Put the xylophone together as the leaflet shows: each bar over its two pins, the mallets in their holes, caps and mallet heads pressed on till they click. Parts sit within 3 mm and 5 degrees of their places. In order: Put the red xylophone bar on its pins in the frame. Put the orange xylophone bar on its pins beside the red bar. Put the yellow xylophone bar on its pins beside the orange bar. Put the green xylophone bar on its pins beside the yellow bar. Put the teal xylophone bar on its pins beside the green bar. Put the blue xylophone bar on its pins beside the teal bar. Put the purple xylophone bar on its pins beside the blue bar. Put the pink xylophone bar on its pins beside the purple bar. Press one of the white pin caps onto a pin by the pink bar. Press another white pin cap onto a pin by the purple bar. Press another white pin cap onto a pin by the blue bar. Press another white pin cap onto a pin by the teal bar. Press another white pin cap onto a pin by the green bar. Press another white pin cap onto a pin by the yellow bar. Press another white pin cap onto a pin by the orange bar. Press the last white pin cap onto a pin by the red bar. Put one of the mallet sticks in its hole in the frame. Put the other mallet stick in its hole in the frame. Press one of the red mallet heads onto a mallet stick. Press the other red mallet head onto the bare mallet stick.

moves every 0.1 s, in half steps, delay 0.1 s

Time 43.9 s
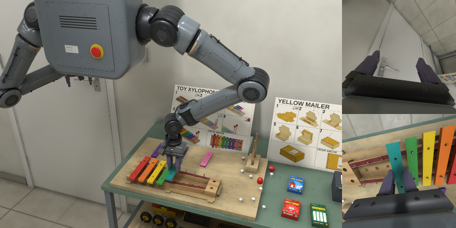C527 R497716542501600500406500535025e564611514 L380661653488588546403500476094e332632561

hold
hold
R502502501500502500500
R503504503
R502510504
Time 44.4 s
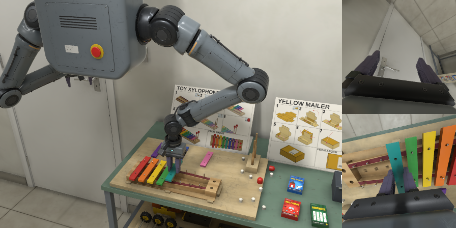C527 R497717542500600500407500536025e564611514 L380662653488588546403500476094e332632561

R500516503
R500520500
R501522498
R498520499
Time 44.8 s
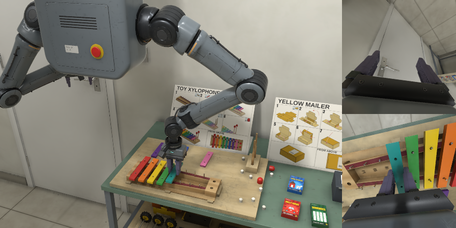C527 R497720543500600500407500536025e563613515 L380662653488588546403500476094e332632561

R500518500
R500510500
hold
hold
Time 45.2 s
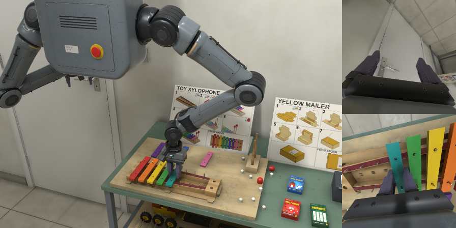C527 R497724543500600500407500536025e562614515 L380662653488588546403500476094e332632561

R500500500500500500510
R500500500500500500506
hold
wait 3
R500492500
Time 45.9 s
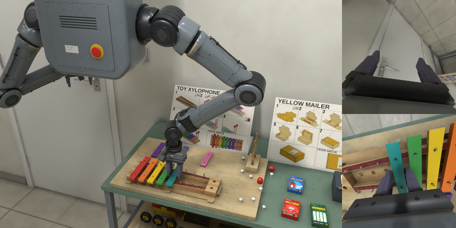C527 R497724543500600500407500536035e562614515 L380662653488588546403500476094e332632561

R500480500
R504468517500500500510
R509458548
R515466577e501506538
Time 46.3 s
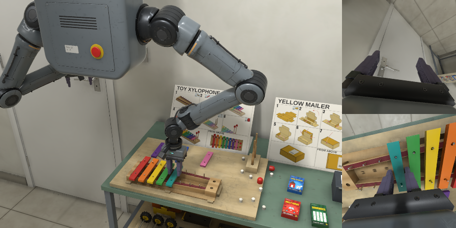C527 R498720544500600500407500536031e563613515 L380662653488588546403500476094e332632561

R519488597e492518557
R520502605500498500500e484524563
R520506605e483524565
R521506603
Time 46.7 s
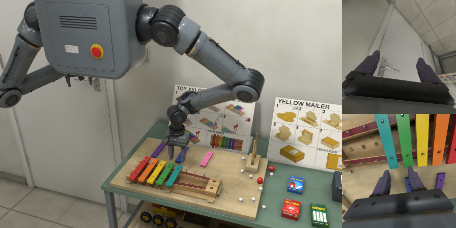C527 R501716564500600501406500535045e562616525 L380661653488588546403500476094e332632561

R521508606
R518516595500498500500
R514526576
R510532549
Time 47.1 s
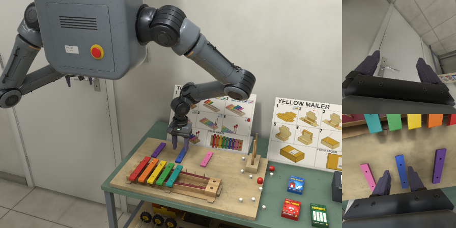C527 R505718586500600500406500535045e557620539 L380661653488588546403500476094e332632561

R506528524
R502520507
hold
hold
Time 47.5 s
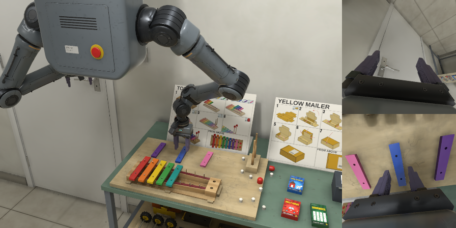C527 R507724593500600500406500534045e554622543 L380662653488588546403500476094e332633561

hold
hold
R500516500
R500532500
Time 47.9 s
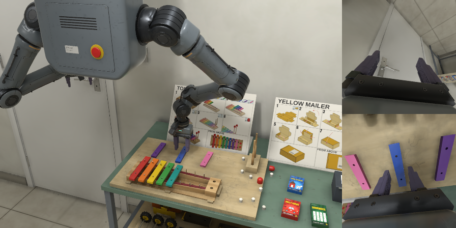C527 R507725593500600501406500534045e554622543 L380662653488588546403500476094e332633561

R498536499
R500528500
R502516501e495500509
hold
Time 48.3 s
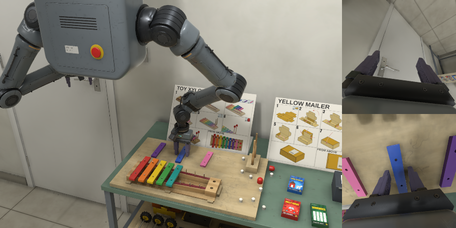C527 R507732593500600500406500534045e551624544 L380661653488588546403500476094e332632561

hold
R498500499500500500460
R500500500500500500460
R500500500500500500460
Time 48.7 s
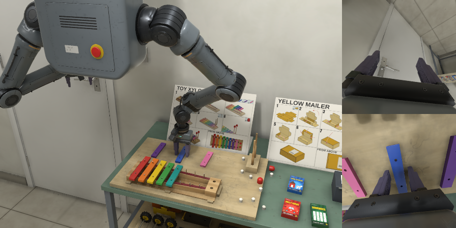C527 R507732593500600500406500534045e551624544 L380662653488588546403500476094e332632561

hold
R500500500500500500461
hold
hold
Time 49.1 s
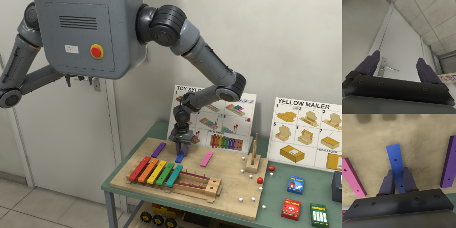C527 R507732593500600500406500534025e551624544 L380662653488588546403500476094e332632561

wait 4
R500488500
R500472497
R501448490
R500434476
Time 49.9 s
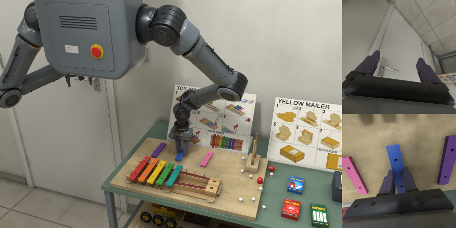C527 R507728593500600501406500534025e552623544 L380662653488588546403500476094e332632561

R499442449
R499460419
R499480404
R499492401e527472439
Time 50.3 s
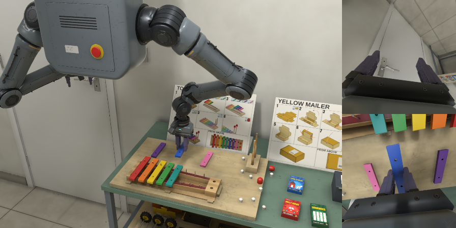C527 R507716580500600501406500534025e559618535 L380662653489588546403500476094e332632561

R498498400499502502500e526468440
R498498400
R498498400
R498498405
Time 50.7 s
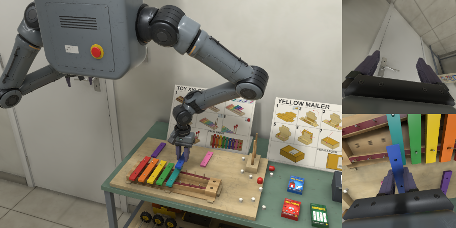C527 R507716557500600500406500535025e565612521 L380662653489588546403500476094e332633561

R499500416
R500504433
R500508457500502500500
R498508477
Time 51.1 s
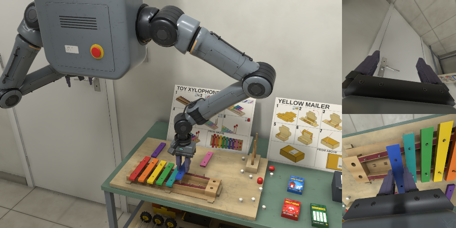C527 R507716541500600500406500535025e568605510 L380662653489588546403500476094e332633561

R498506490
hold
hold
hold
R502502501
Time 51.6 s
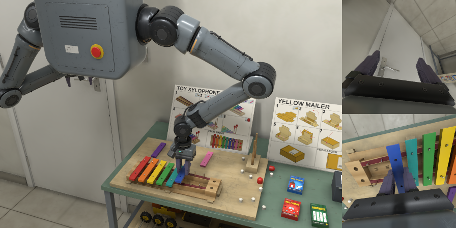C527 R506717539500600500407500536025e568604508 L380662653488588546403500476094e332632561

R502504504
R500510503500498500500
R500516500
R500520500
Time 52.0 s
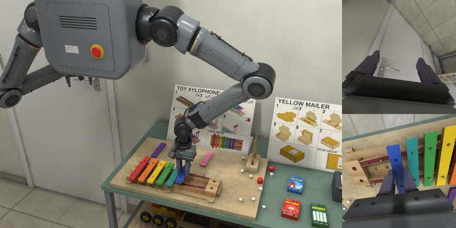C527 R507719539500600500406500535025e567605509 L380662653488588546403500476094e332632561

R500522500
R500520500
R500518500
hold
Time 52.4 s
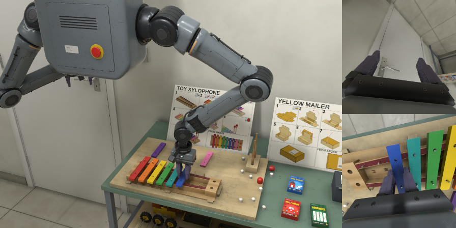C527 R507723539500600500406500535025e566607509 L380662653488588546403500476094e332632561

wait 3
R500500500500500500510
R500500500500500500506
hold
hold
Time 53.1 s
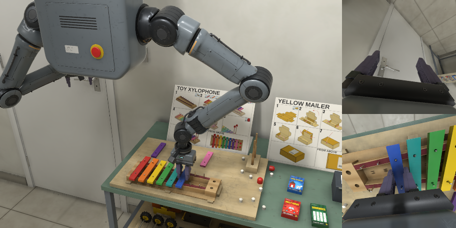C527 R507724539500600500406500535025e565608510 L380662653488588546403500476094e332632561

hold
hold
hold
R500488500
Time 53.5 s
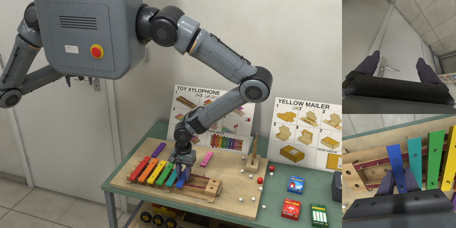C527 R507724539500600500406500535031e565608510 L380662653488588546403500476094e332632561

R497474503500500500513e509488505
R490464523
R479462551
R468476576500502500500
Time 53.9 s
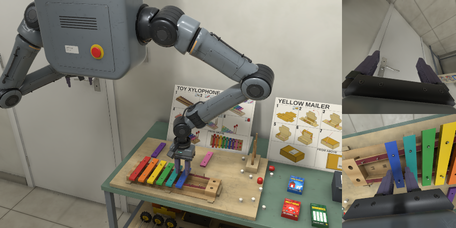C527 R505718542500600500406500535031e567607511 L380662653488588546403500476094e332633561

R462496589
R461508593
R462510592
R462510592e453550575
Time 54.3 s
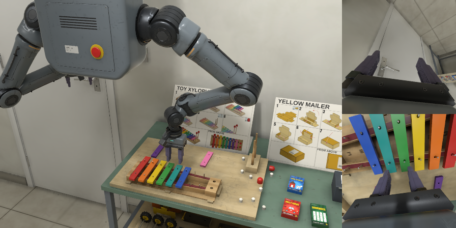C527 R497717562500600500407500536044e561617522 L380661653488588546403500476094e332632561

R461510593e450544578
R461508593500502500500e447538576
R459508592e445532575
R461510591e444524573
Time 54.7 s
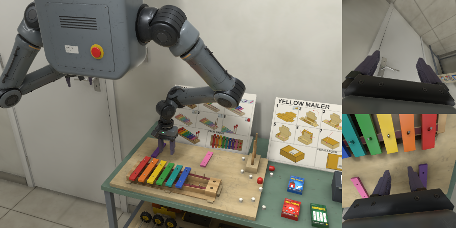C527 R488719582500600500407500537044e549627538 L380662653488588546403500476094e332632561

R465510589e445518569
R468512576e451510559
R474516560e459506547
R484516537
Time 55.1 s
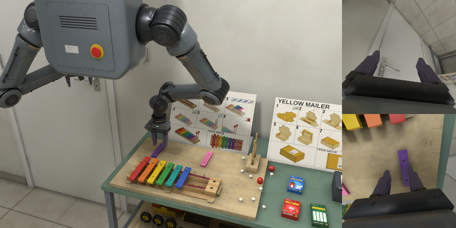C527 R480722600500600500407500537044e537631553 L380661653488588546403500476094e332632561

R494514519
R499510507
hold
hold
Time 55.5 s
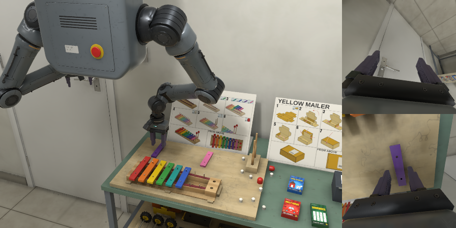C527 R478725604500600500407500537044e533632557 L380662653488588546403500476094e332632561

hold
R500516497
R498532499
R498534499500502500500
R502528501
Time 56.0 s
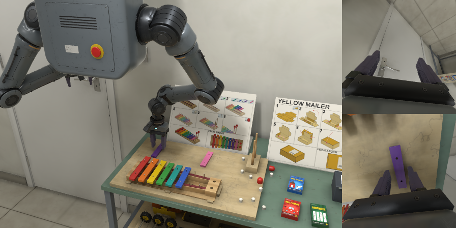C527 R478728604500600500407500537044e532633557 L380662653488588546403500476094e332632561

R502516501
R500504500
hold
R501500498500500500460
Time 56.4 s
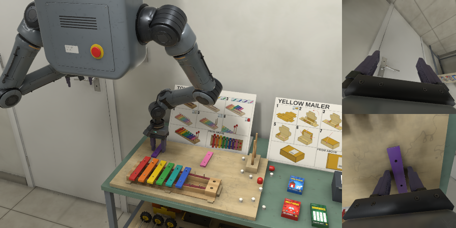C527 R478732604500600500407500538044e531633557 L380662653488588546403500476094e332632561

R501500498500500500460
R500500500500500500460
R500500500500500500460
hold
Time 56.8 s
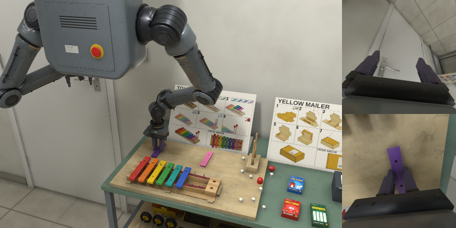C527 R478732604500600500407500538025e531633557 L380662653488588546403500476094e332632561

hold
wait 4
R500488500
R500470500
R505448491e520492496
